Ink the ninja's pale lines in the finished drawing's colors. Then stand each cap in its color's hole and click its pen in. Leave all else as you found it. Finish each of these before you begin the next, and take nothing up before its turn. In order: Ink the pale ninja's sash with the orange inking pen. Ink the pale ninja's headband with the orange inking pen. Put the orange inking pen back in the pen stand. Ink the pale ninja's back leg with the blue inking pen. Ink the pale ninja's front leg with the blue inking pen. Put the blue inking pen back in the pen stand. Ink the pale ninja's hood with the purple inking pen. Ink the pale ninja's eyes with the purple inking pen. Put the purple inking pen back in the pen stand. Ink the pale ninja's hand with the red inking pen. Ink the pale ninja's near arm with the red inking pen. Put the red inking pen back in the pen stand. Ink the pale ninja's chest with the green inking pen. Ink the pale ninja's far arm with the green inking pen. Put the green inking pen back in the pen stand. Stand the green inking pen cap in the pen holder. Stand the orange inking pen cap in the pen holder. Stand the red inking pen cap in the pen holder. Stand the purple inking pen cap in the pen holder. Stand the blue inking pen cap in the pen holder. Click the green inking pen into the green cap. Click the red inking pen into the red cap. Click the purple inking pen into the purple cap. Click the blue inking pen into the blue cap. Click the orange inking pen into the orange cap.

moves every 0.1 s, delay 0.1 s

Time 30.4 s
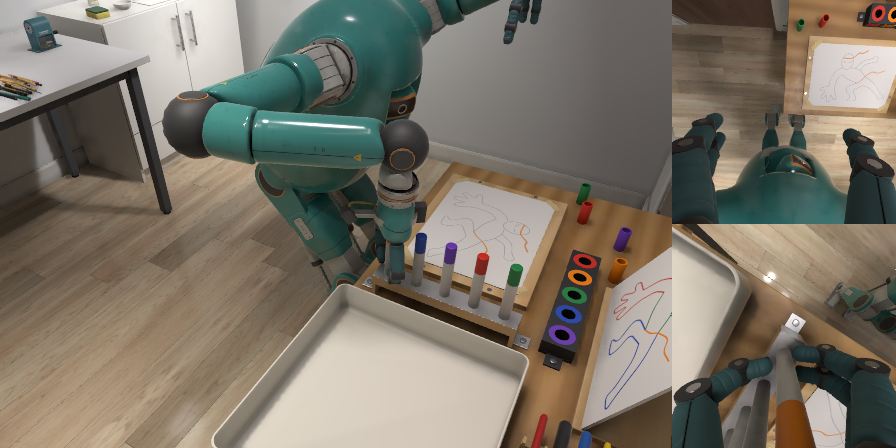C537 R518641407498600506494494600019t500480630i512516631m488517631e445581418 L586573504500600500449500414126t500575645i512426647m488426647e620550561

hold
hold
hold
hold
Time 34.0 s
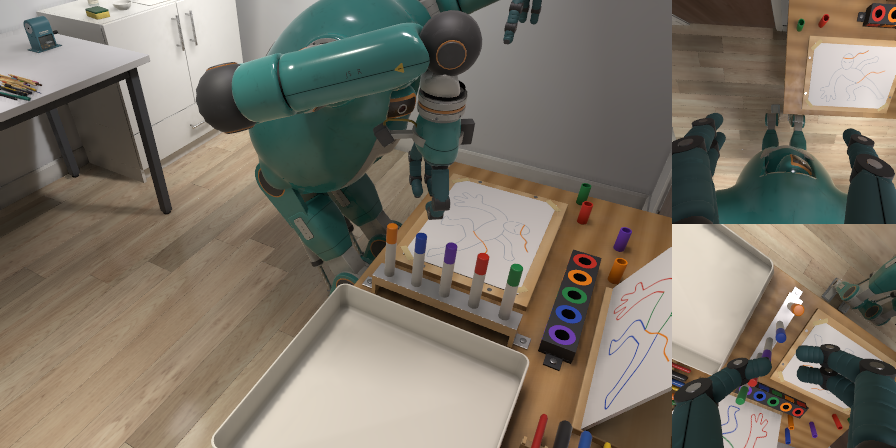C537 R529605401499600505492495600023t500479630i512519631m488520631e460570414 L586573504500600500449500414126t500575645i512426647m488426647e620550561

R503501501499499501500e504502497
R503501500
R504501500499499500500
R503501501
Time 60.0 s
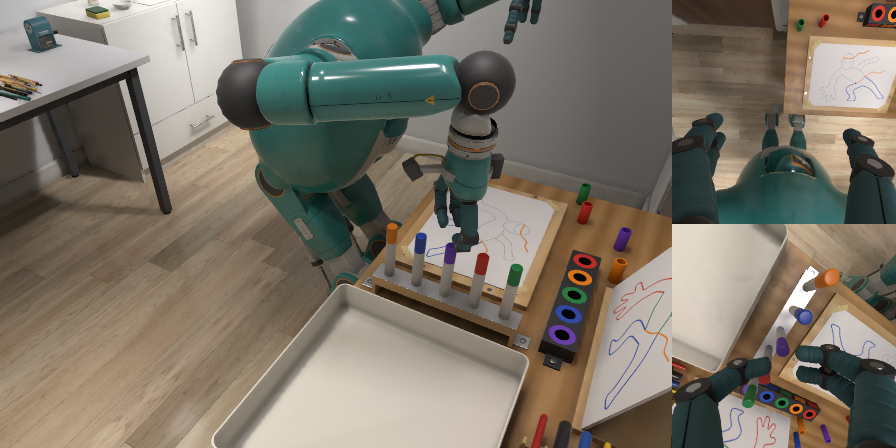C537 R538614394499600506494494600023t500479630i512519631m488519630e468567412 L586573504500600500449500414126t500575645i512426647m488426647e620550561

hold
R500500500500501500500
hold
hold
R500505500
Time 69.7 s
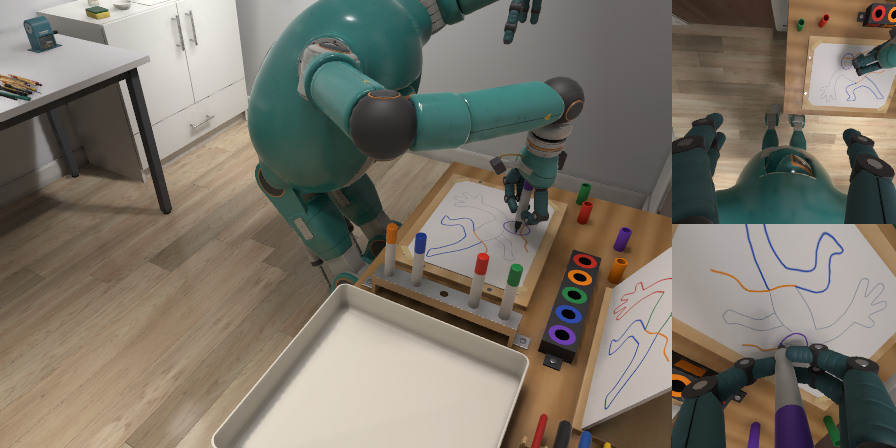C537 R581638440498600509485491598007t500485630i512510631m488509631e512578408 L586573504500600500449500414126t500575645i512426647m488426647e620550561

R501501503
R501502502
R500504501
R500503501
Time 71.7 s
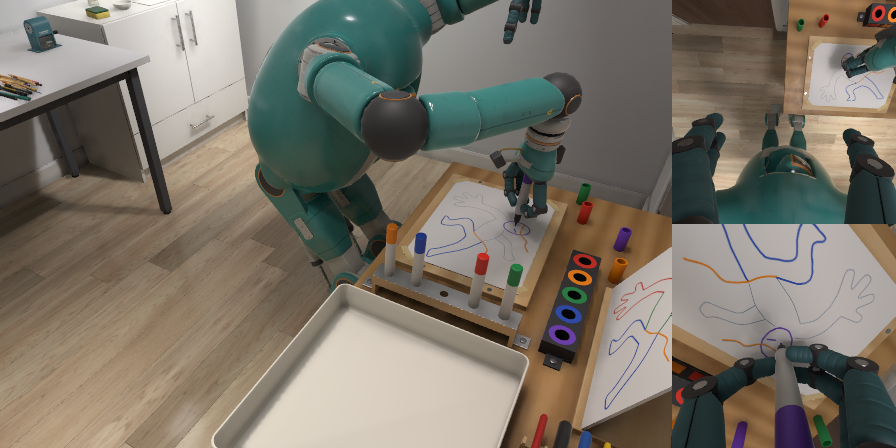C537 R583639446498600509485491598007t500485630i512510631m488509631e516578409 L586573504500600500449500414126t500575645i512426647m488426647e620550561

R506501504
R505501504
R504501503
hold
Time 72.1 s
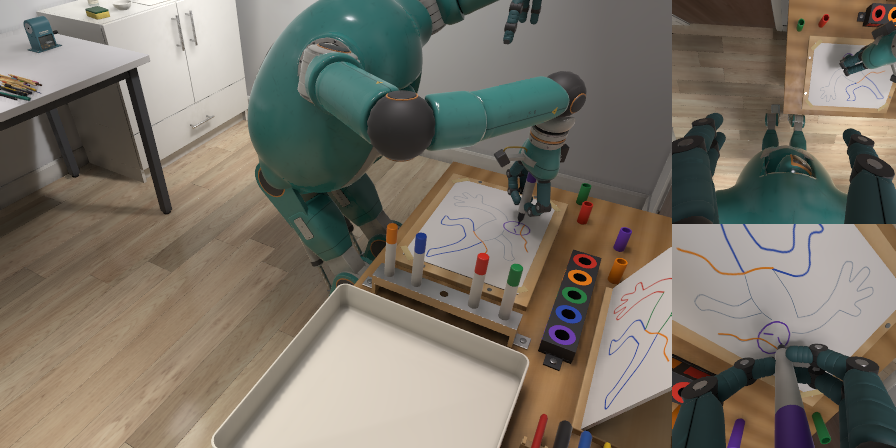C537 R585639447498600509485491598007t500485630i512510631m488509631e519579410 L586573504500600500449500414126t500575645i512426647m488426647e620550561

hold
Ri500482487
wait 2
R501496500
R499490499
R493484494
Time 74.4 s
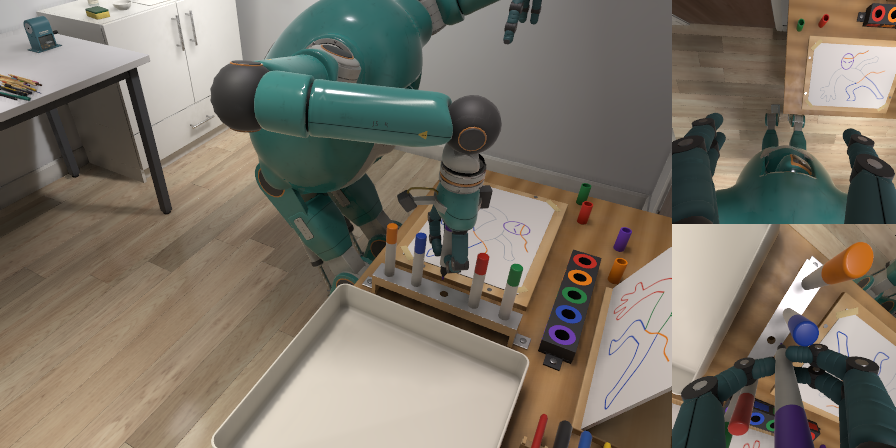C537 R538629397500600507492493599007t500485630i512510631m488509631e466568412 L587573504500600500449500414126t500575645i512426647m488426647e620550561

R501520498
R501517500
R500513500
R499511500
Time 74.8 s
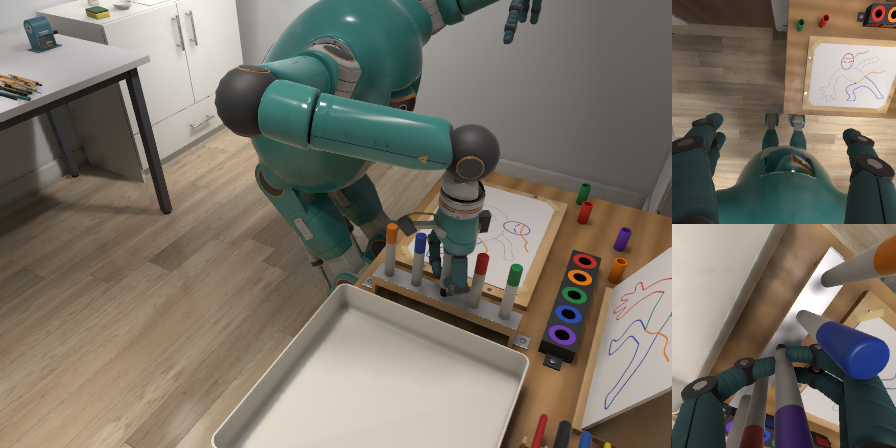C537 R538637395500600507492493599007t500485630i512510631m488509631e467570411 L586573504500600500449500414126t500575645i512426647m488426647e620550561

R500509500
R500505500
hold
hold
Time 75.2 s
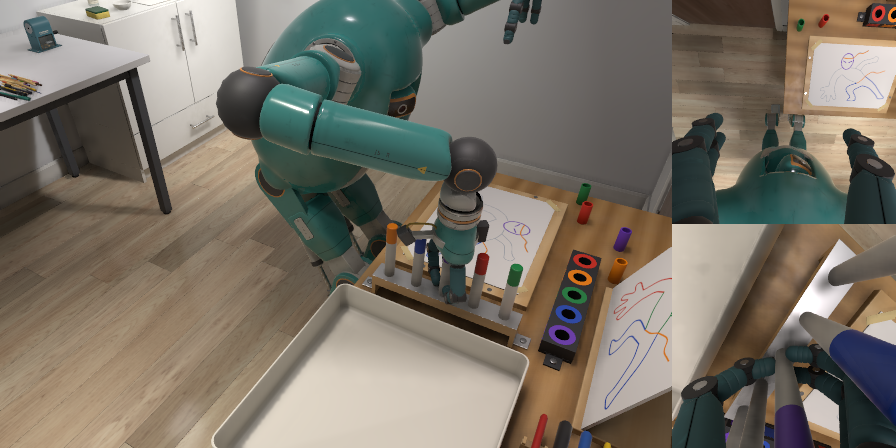C537 R538641395500600507492493599007t500485630i512510631m488509631e468570411 L586573504500600500449500414126t500575645i512426647m488426647e620550561

Rt500512494i500486490m500489493
Rt500504498i500495497m500496498
Rt500499500i500501500m500501500
Rt500498500i500502500m500502500
Rt500497500i500504500m500504500
Rt500496500i500505500m500505500
Rt500493499i500509499m500510499
Rt500496499i500507499m500508499
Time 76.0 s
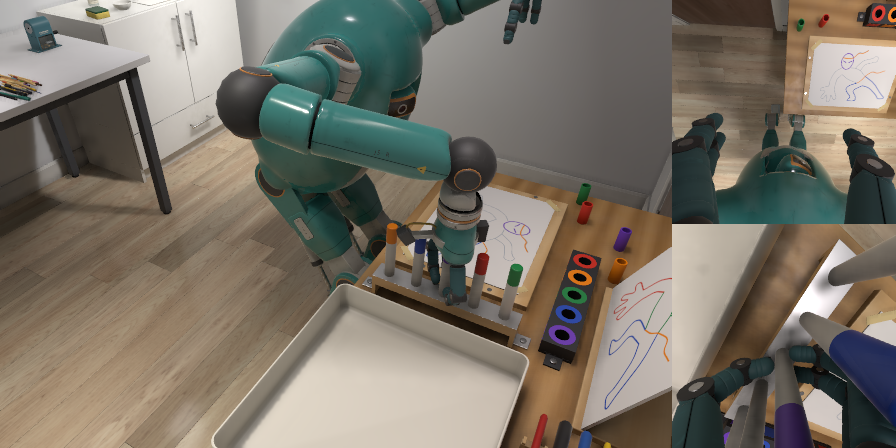C537 R538641395500600507492493599015t500481630i512514631m488513631e467570411 L586573504500600500449500414126t500575645i512426647m488426647e620550561

Rt500499499
Rm500502500
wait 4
R500499500
R500495500
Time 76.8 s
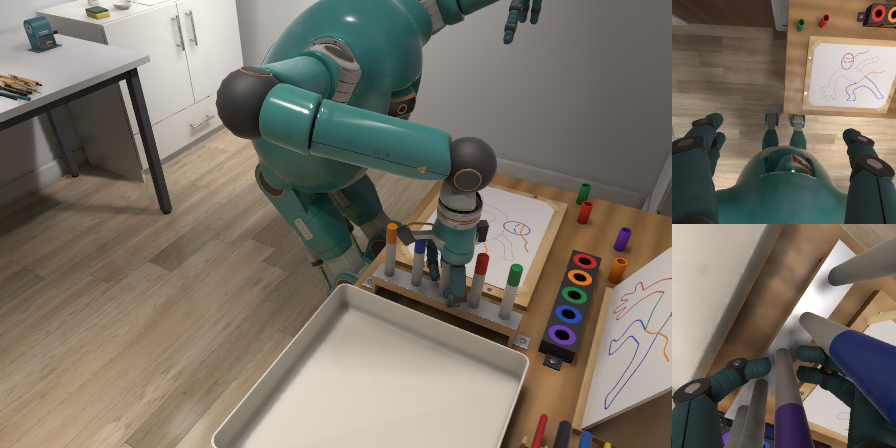C537 R538641395500600507492493599024t500479629i512520631m488520630e467570411 L586573504500600500449500414126t500575645i512426647m488426647e620550561

R500489500
R500479500
R500469500
R500462500
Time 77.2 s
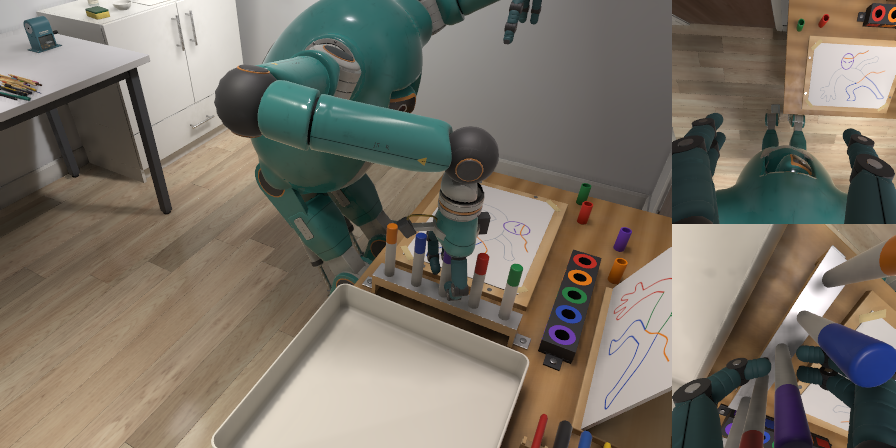C537 R538638395500600507492493599024t500479629i512520631m488520630e467569412 L586573504500600500449500414126t500575645i512426647m488426647e620550561

R500458500
R500456500
R502459499500501500500
R513477493
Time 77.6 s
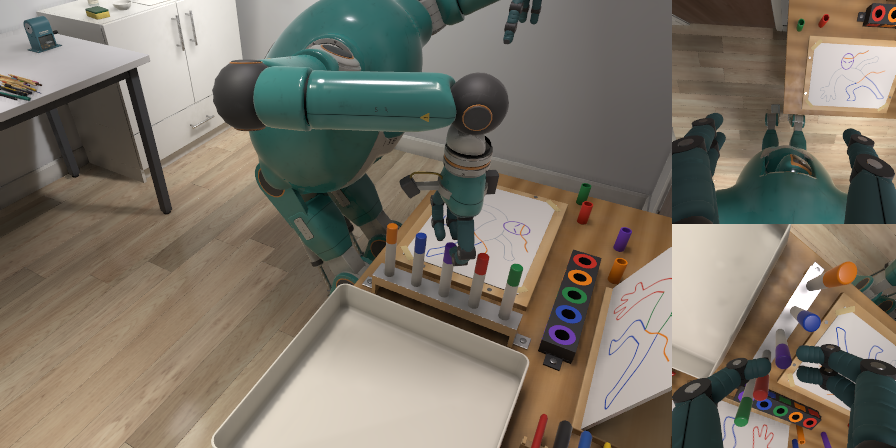C537 R538620395500600507492494599024t500479629i512520631m488520630e467568412 L586573504500600500449500414126t500575645i512426647m488426647e620550561

R523496486500501501500e527502492
R522506486
R516505490499501500500
R509504494
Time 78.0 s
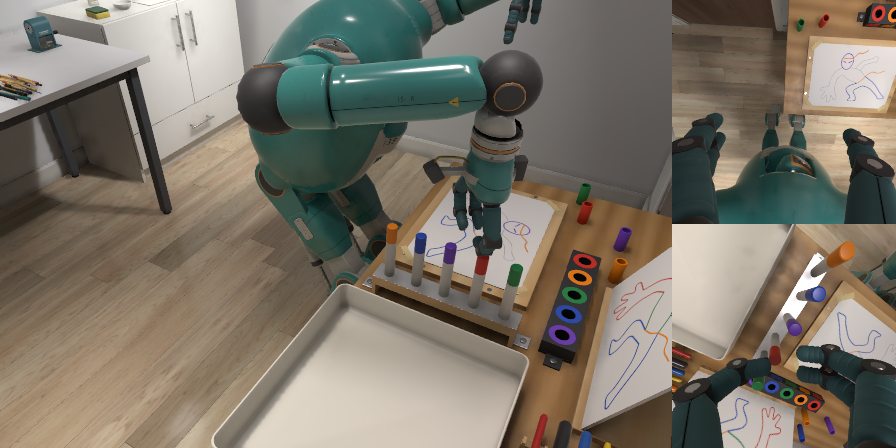C537 R545613390499600507493493600024t500479629i512520631m488520630e476568409 L587573504500600500449500414126t500575645i512426647m488426647e620550561

R505502497
R503502499
R502501499
hold
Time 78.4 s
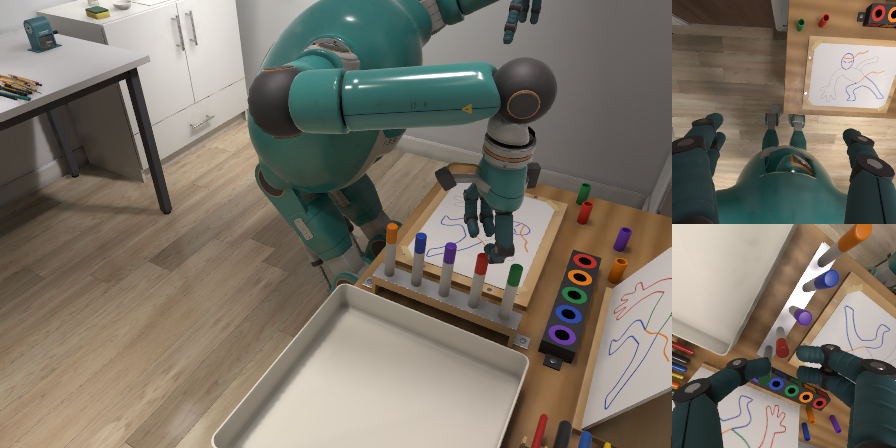C537 R548614388500600506494494600024t500479629i512520631m488520630e479569409 L586573504500600500449500414126t500575645i512426647m488426647e620550561

R500500500
hold
hold
R500504500
R500510500
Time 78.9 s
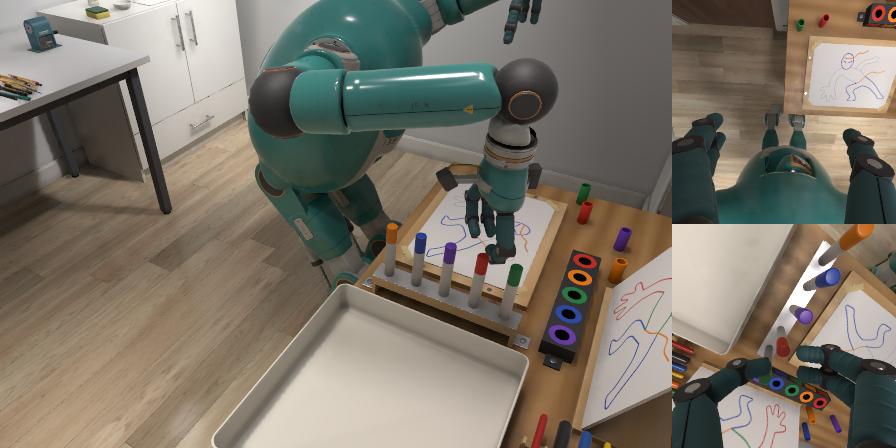C537 R548614388500600506494494600024t500479629i512520631m488520630e479569409 L586573504500600500449500414126t500575645i512426647m488426647e620550561

R500520500
R500528500
R500533500
R500536501
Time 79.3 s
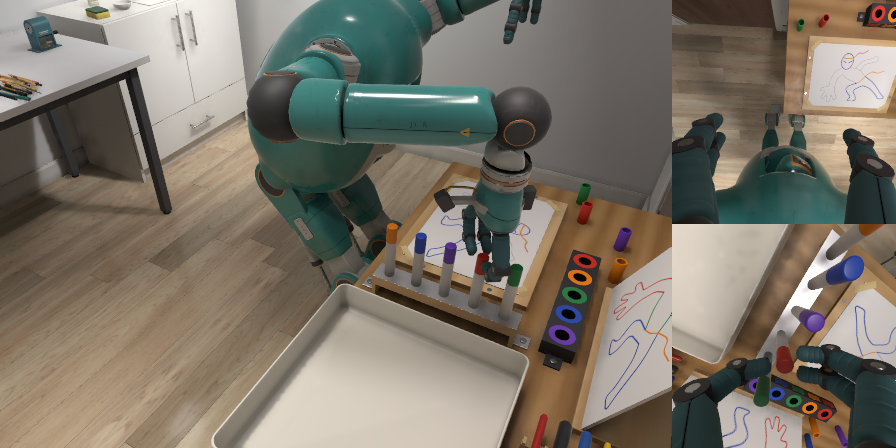C537 R548624388500600506494494600024t500479629i512520631m488520630e478570408 L586573504500600500449500414126t500575645i512426647m488426647e620550561

R500535500
R500530500
R500521500500500500500
R500514500t500505500i500496500m500496500
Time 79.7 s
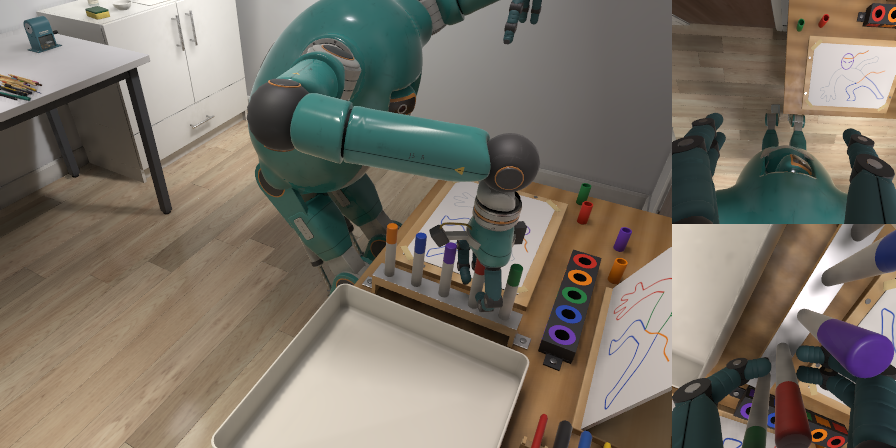C537 R548637388500600506494494600024t500479629i512520631m488520630e478573408 L586573504500600500449500414126t500575645i512426647m488426647e620550561

R500510500i500495500m500495500
R500507500i500495500m500495500
R500504500t500503501i500495500m500495500
Rt500502501i500495500m500495500
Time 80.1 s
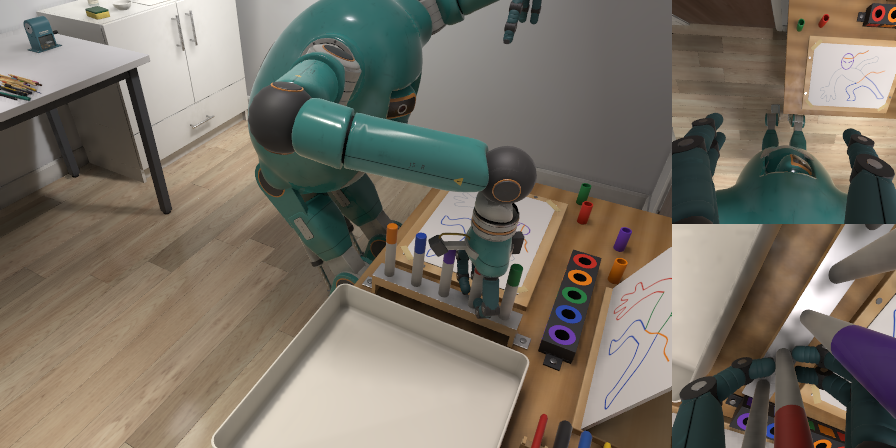C537 R549641388500600506494494600015t500483629i512515631m488515631e478574407 L586573504500600500449500414126t500575645i512426647m488426647e620550561

Rt500498500i500495500m500495500
Ri500495500m500495500
Ri500499500m500495500
Ri500501500m500495500
Rt500504499i500497499m500498499
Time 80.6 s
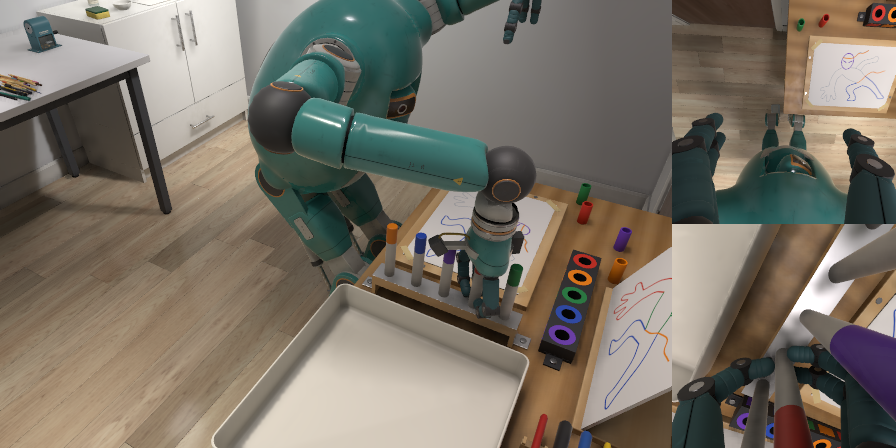C537 R549641388500600506494494600011t500482629i512511631m488509631e478574407 L586573504500600500449500414126t500575645i512426647m488426647e620550561

Rt500511495i500491495m500494495
Rt500516491i500486492m500489492
Rt500516490i500485491m500488491
Rt500516490i500484491m500486492
R499498500
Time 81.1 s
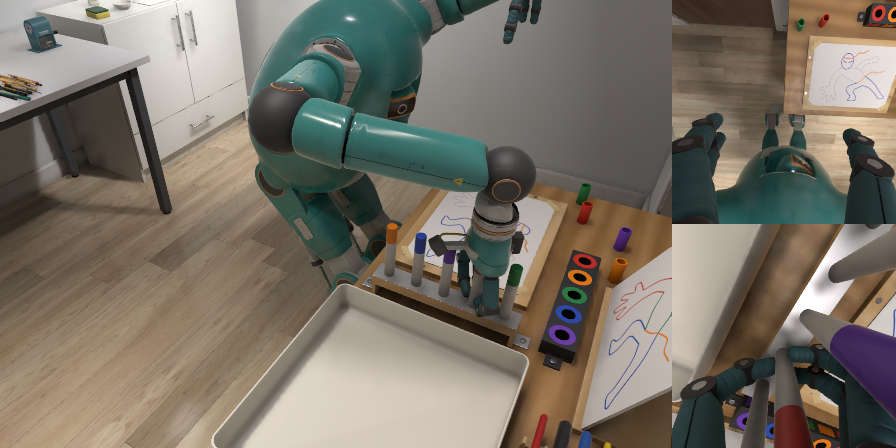C537 R549641388500600506494494600007t500485629i512511631m488508630e478574407 L586573504500600500449500414126t500575645i512426647m488426647e620550561

R499492500t500516490
R500481499m500488492
R500472501t500512493i500487493m500491494
R499472511
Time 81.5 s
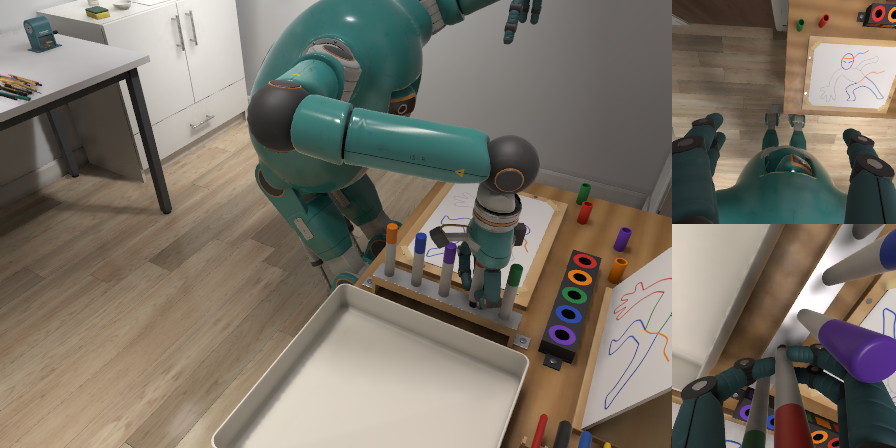C537 R549638388499600506494494600007t500485629i512511632m488507631e478574408 L586573504500600500449500414126t500575645i512426647m488426647e620550561

R499477524i500487492
R502486537
R507496545
R516502546501498500500e513499498
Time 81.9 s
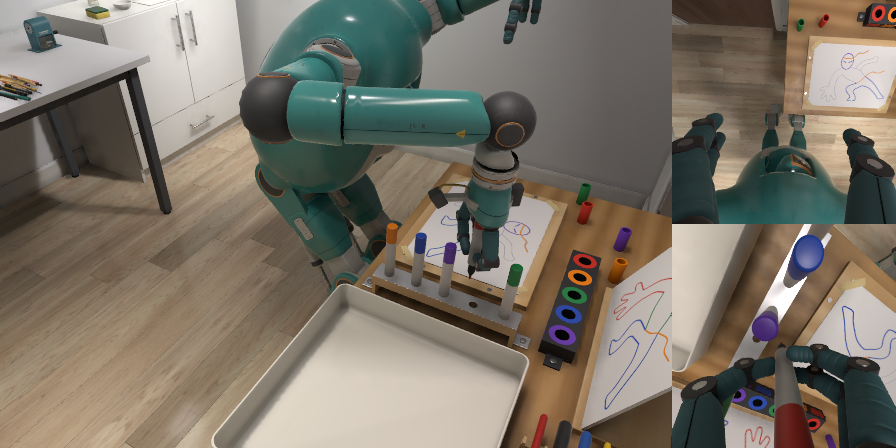C537 R549628400500600505494495600007t500485629i512510632m488507631e476571409 L586573504500600500449500414126t500575645i512426647m488426647e620550561

R524504544502497501500e524500496
R528505543502497500500
R528506542501498500500
R528505542501498500500
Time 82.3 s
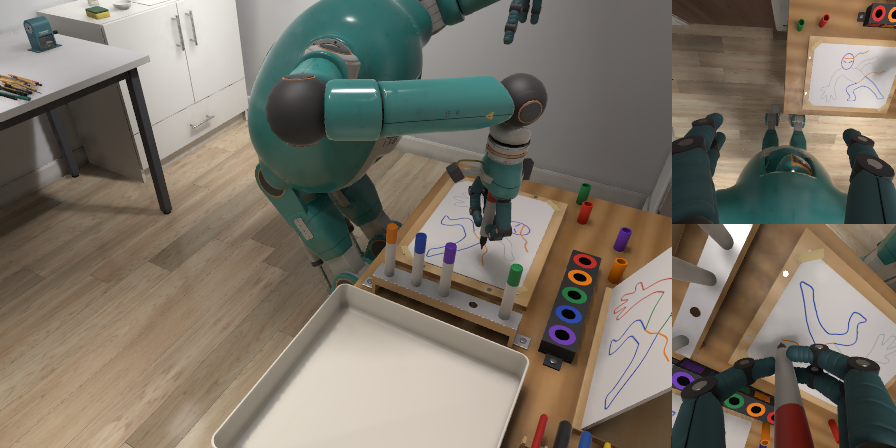C537 R560630420499600507491493599007t500485629i512510632m488507631e484571407 L587573504500600500449500414126t500575645i512426647m488426647e620550561

R528505542501497500500
R527505542502497500500
R527504542502498500500e539504504
R524504537501498500500e537503506
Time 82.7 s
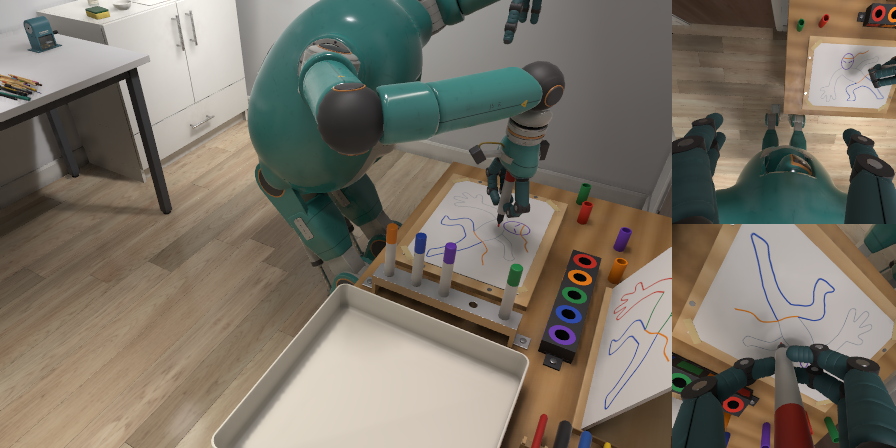C537 R572632438498600508487492599007t500485629i512510632m488507631e501574406 L586573504500600500449500414126t500575645i512426647m488426647e620550561

R520504530501498500500e530503506
R513507520
R507509511
R503508504
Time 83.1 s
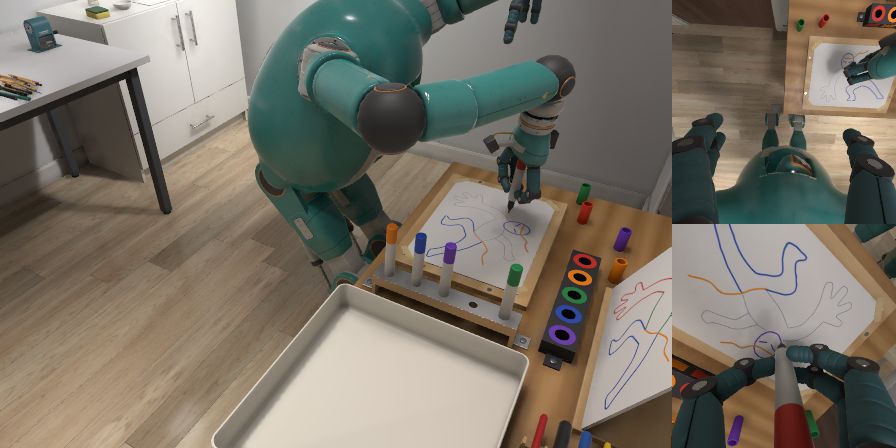C537 R580634450498600509485491598007t500485629i512510632m488507631e515576409 L586573504500600500449500414126t500575645i512426647m488426647e620549561

R501506501
hold
R499502500
hold
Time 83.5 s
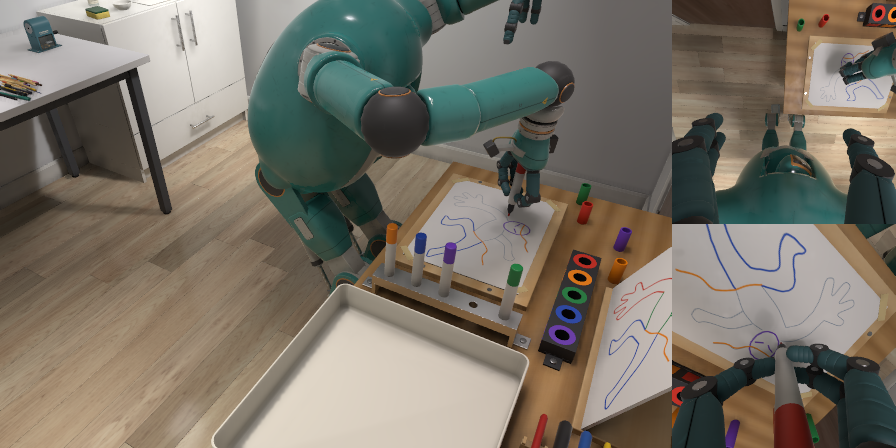C537 R581636450498600509485491598007t500485629i512510632m488507631e516577409 L586573504500600500449500414126t500575645i512426647m488426647e620550561

hold
hold
R501503500
R501505501
R501506501
